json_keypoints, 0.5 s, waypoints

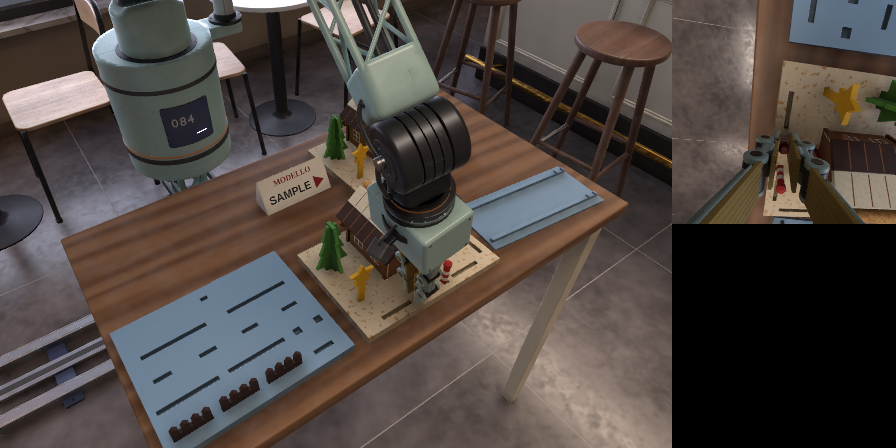R 925 83 60, -10 21 -97, -100 0 10, 12. Base. Camera 1289 -324 723, -59 40 -70, 57 82 -1
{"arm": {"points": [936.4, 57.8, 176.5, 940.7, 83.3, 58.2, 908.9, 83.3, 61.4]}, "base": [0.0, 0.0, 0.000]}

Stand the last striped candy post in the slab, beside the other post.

{"arm": {"points": [918.0, 91.0, 175.7, 929.3, 93.3, 55.8, 909.3, 93.4, 55.6]}}
